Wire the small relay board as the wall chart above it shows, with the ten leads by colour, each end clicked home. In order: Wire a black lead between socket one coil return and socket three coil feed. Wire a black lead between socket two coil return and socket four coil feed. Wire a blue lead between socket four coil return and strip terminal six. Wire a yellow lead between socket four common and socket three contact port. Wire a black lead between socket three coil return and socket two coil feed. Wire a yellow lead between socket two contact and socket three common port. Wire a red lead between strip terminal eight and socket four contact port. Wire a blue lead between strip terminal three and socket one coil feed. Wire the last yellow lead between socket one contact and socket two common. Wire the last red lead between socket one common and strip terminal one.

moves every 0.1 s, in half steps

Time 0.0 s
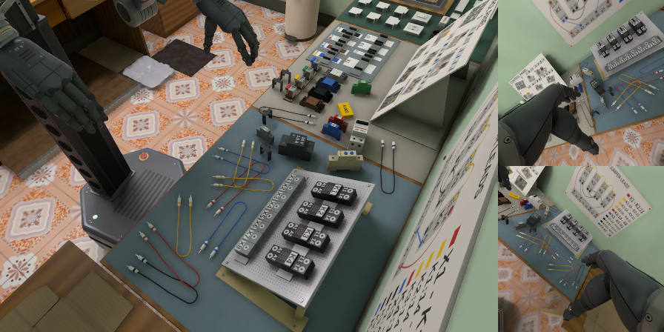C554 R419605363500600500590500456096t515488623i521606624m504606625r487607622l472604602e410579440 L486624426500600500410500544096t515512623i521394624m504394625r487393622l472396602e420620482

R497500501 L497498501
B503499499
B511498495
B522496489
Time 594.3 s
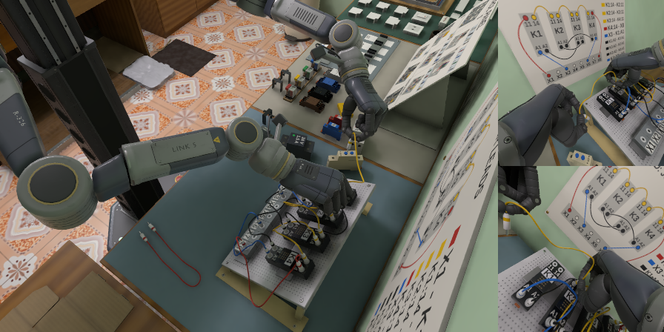C554 R539650332538589474584455469000t518540605i520550606m506545562r490543556l478542551e428603316 L555646371479583448449536578000t517461606i520450607m506456564r489457556l478458551e505615478

R499508496
hold
hold
R498500499
R496494501
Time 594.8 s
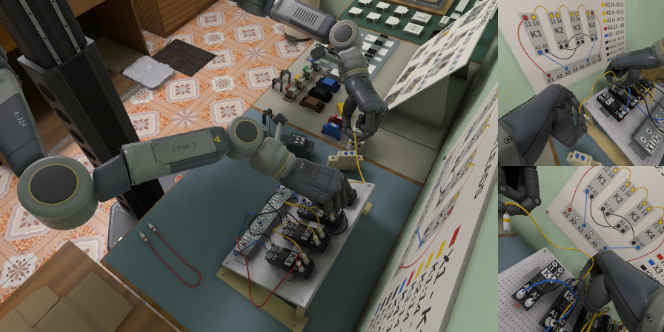C554 R539650332538589474584455469000t518540606i520550607m506545562r490543556l478542551e428603316 L555646371479583448449536578000t517461606i520450607m506456564r489457556l478458551e504615478

R496494501t502510494i502492494m500500502r500499502l500499501
R496494501t501499498i500504498m500498507r500498506l501498505
Rt500491502i498512501m500497508r500498505
Rt500490501i498514501m500499508r500498507l500499504
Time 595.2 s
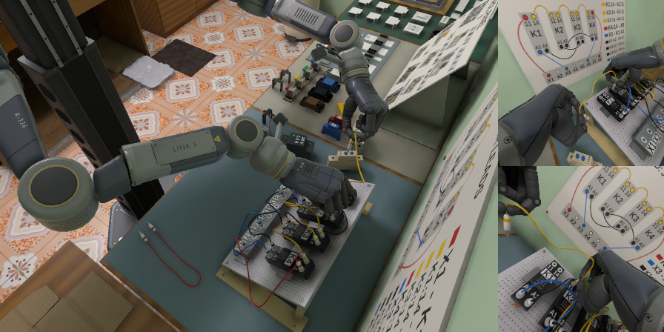C554 R539649332538589474584455469000t518536606i519557607m507543569r490541561l479539555e428603316 L555646371479583448449536578000t517461606i520450607m506456564r489457556l478458551e504615478

Rt500490501i498512501m500500505r500499505 L496498501
Rt500496500i500505500m500501503l500500502
Rt500499500i500501500m500500502
R496498499l500500502 L494496498501498498500e506490502
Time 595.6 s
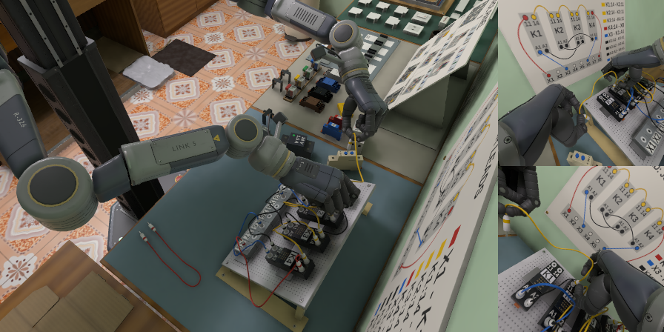C554 R538649332538589474584455469009t518530607i518565608m507543574r490540566l479539557e428603316 L555646371479583448449536578000t517461606i520450607m506456564r489457556l478458551e504615478

R486486491l500500502 L484474492503494492500
R476472485 L469452485505490485500
R470468483501500498500 L459444477507488479500
R469472485503500497500e475488476 L457446472508488477500
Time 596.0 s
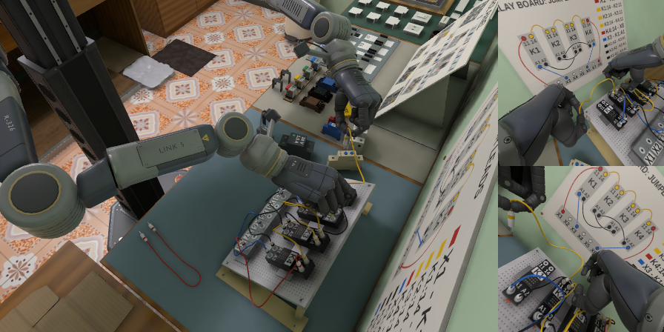C554 R534644329538589474583455469009t518530607i518565608m507543574r490540566l478539559e424601312 L549637368493587451448538576000t517461606i520450607m506456564r489457556l478458551e507606483

R468474484504500495500e472490477 L458452463507488479500
R459474485506500494500e460498475 L462468452507488481500
R450476484507502492500e448504473 L465480443507488481500
R444480480510502491500 L471490439507488479500
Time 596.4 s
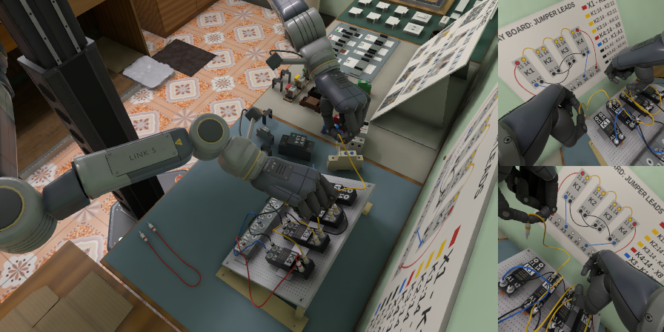C554 R525638326543588478581452466009t518530607i518565608m507543574r490540566l478539559e415601307 L542631357510589456448542574000t517461606i520450607m506456564r489457556l478458551e512598479

R434496465510502489500 L481512436507484475500
R426514452514502486500 L493538438508482473500
R427526448514502486500e397540490 L503552450506484477500i501505497
R436526453510502489500e409532499 L510552465506490483500t502494497i501506496m500499499
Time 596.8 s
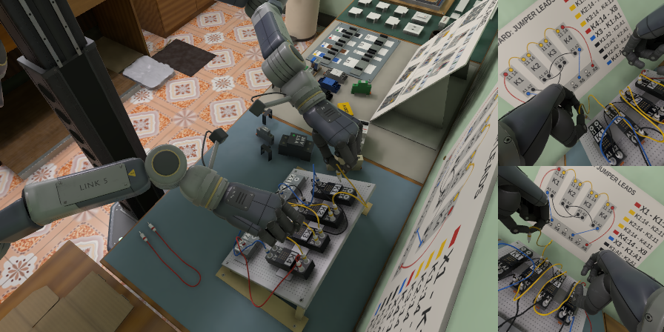C554 R511642316551585485575448460009t518530607i518565608m507543574r490540566l478539559e394608303 L542639345529588463447547571000t517461606i520450608m506456564r489457556l478458551e510612463

R454520468507500492500e434526506 L513546481503494491500t502495498i501505497
R471514481505500493500e457516506 L512536491t501496498
R486506493e482508504 L507520498
R494502498
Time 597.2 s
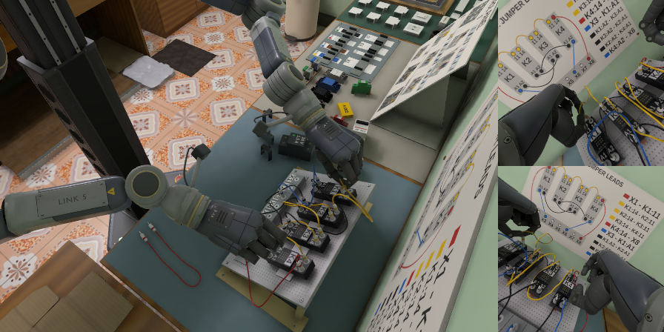C554 R505644312554583488573446458009t518530607i518565608m507543574r490540566l478539559e383612304 L545646343532588465447547570000t517461606i521450608m506455563r489457556l478458551e508617458

hold
hold
Lm500501501
hold
R501498504
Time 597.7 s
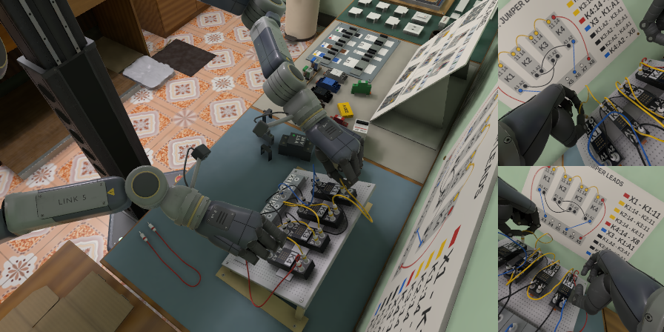C554 R505644312554583487573446458009t518530607i518565608m507543574r490540566l478539559e383612304 L545646343532588465447547570000t517461606i521450608m506455564r489457556l478458551e508617458

R501500504 L499498502
hold
hold
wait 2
L503502503
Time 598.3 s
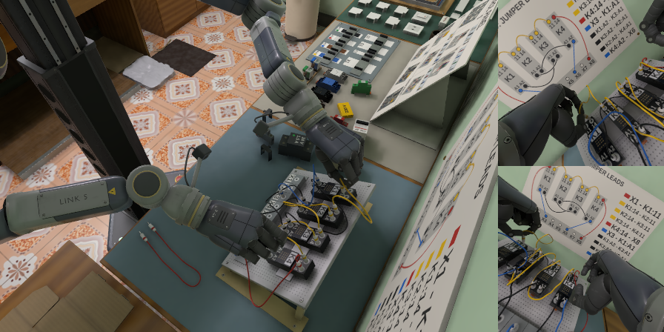C554 R506644312554583487573446458009t518530607i518565608m507543574r490540566l478539559e383613304 L545646343532588465447547570000t517461606i521450608m506456564r489457556l478458551e508617458

L506506502
L504506501
hold
L499498502
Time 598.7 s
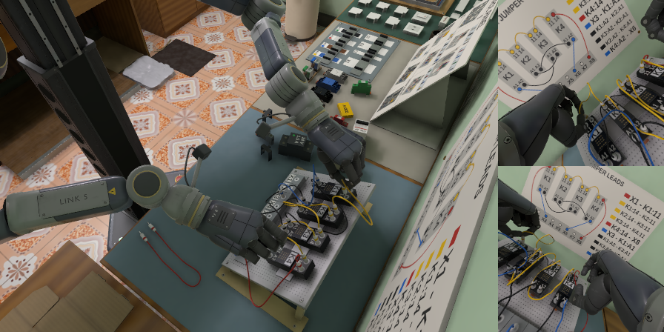C554 R506644312554583487573446458009t518530607i518565608m507543574r490540566l478539559e383613304 L546647343532588465447547570000t517461606i521450608m506456564r489457556l478458551e508617458

hold
hold
L499500502
L499502502
L500504500
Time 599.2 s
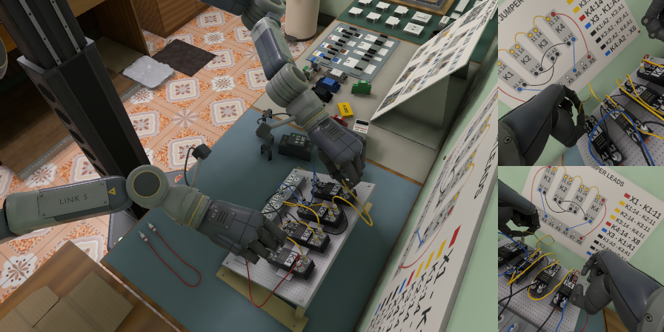C554 R506644312554583487573446458009t518530607i518565608m507543574r490540566l478539559e383613304 L546647343532588465447548570000t517461606i521450608m506456564r489457556l478458551e508617458

L500504500
L500506500
L502508501
hold
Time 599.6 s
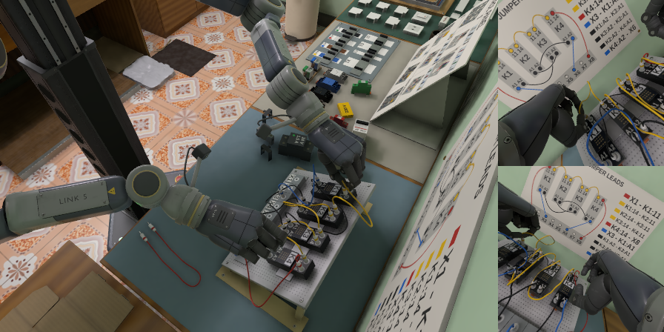C554 R505644312554583487573446458009t518530607i518565608m507543574r490540566l478539559e383613304 L546648343532588465447548570000t517461606i521450607m506456564r489457556l478458551e508617458

Lt501494498i500506497m500499499
Lt501493497i500507496
Li500508496
Lt502492496i500508495
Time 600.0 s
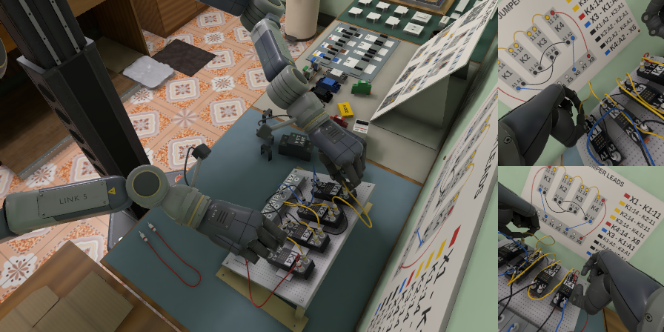C554 R505644312554583487573446458009t518530607i518565608m507543574r490540566l478539559e383613304 L546648343532588464447548570000t517461605i520450607m506455563r489457556l478458551e508617458

Lt502491495i501509494l500500499
hold
Lt502489494i502510493
L498506499t503484491i503514490
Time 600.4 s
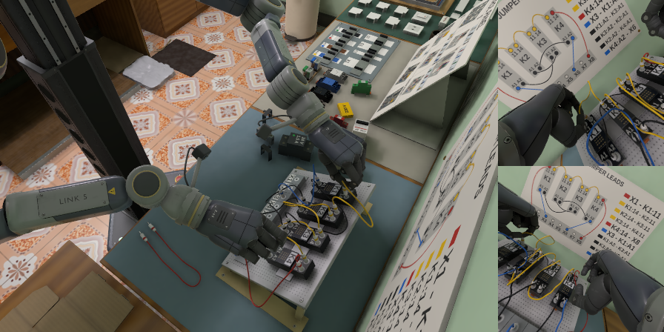C554 R505644312554583487573446458009t518530607i518565608m507543574r490540566l478539559e383613304 L546648343532588464447548570000t517461605i520450607m506455563r489457556l478458551e508617458

L498508499i503515490
L501512498i503515489
L503516497
L505520498
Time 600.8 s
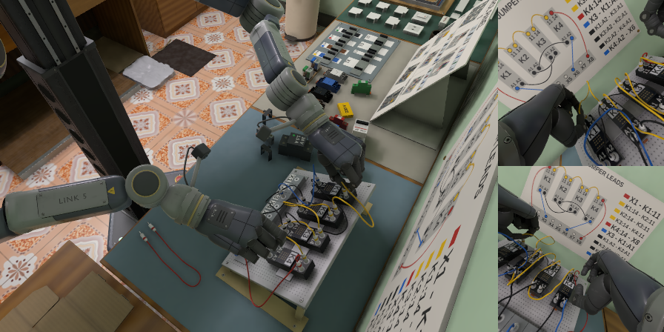C554 R505644312554583487573446458009t518530607i518565608m507543574r490540566l478539559e383613304 L546648342532588464447548570000t517460605i520450607m506455563r489457556l478458551e507618457

L507524498
L509522499
L509520499i503515490
L508520496
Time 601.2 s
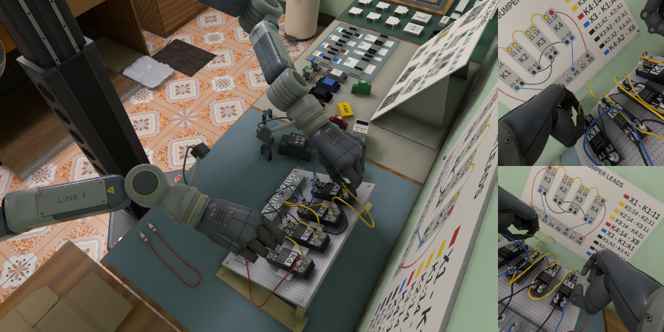C554 R505644312554583487573446458009t518530607i518565608m507543574r490540566l478539559e384613304 L546649342532587464448548570000t517460605i520450606m506455563r489457556l478458551e507618457

L503522497e500500494
L502522501
L505522504
L506516502
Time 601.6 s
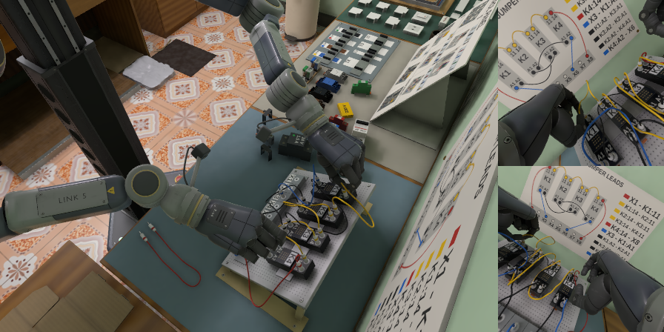C554 R505644312554583487573446458009t518530607i518565608m507543574r490540566l478539559e384612304 L546649342532587464448548570000t517460605i520450606m506455563r489457556l478458551e507618457

L504512499
L503510497
L503510499
hold
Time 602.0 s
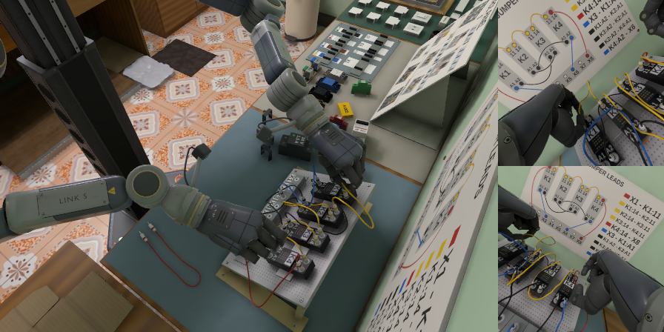C554 R505644312554583487573446458009t518530607i518565608m507543574r490540566l478539559e384613304 L546649342532588464447548570000t517460605i520450607m506455563r489457556l478458551e508617457

hold
L504516499
L506522500
L506528500
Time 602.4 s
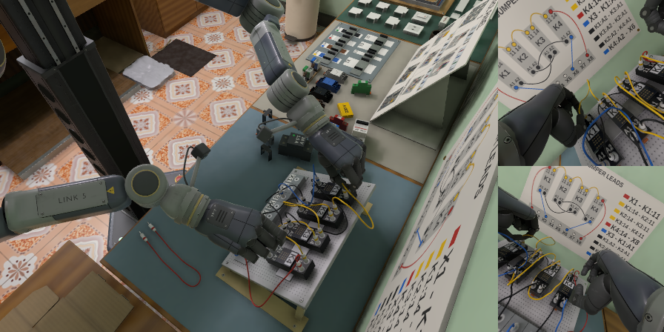C554 R505644312554583487573446458009t518530607i518565608m507543574r490540566l478539559e384612304 L547650342532588464447548570000t517460605i520450606m506455563r489457556l478458551e507618457

L507528498
L509530499
L511534498
L511538498
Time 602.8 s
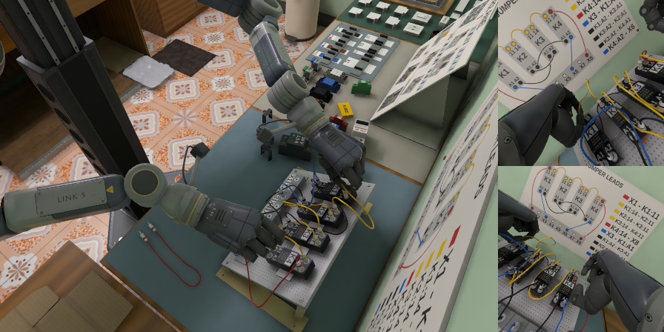C554 R505644313555583487573446458009t518530607i518565608m507543574r490540566l478539559e384612304 L547650342532587463448549570000t517460604i520450606m506455563r489457556l478458551e507618457

L513542498
L515542499
L518540498
L514540497
